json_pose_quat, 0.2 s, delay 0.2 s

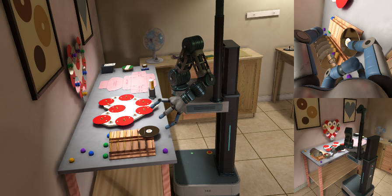R 301 412 105, 83 14 -55, -55 41 -73, 123, tips 0 -74 158, 29 0 158, 0 68 159, 24 0 98. Base. Camera 240 1659 793, 9 -91 -41, -99 -6 -9
{"arm": {"position": [0.301, 0.412, 0.105], "rotation": [0.431, -0.505, 0.720, -0.204], "gripper": 0.123, "thumb": [0.000, -0.074, 0.158], "index": [0.029, 0.000, 0.158], "middle": [0.000, 0.068, 0.159], "ring": [0.024, 0.000, 0.098]}, "base": [0.000, 0.000, 0.000]}

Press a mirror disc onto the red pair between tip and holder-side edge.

{"arm": {"position": [0.311, 0.411, 0.110], "rotation": [0.443, -0.320, 0.834, -0.077], "gripper": 0.130, "index": [0.028, 0.000, 0.158], "middle": [0.000, 0.074, 0.158], "ring": [0.024, 0.000, 0.099]}}
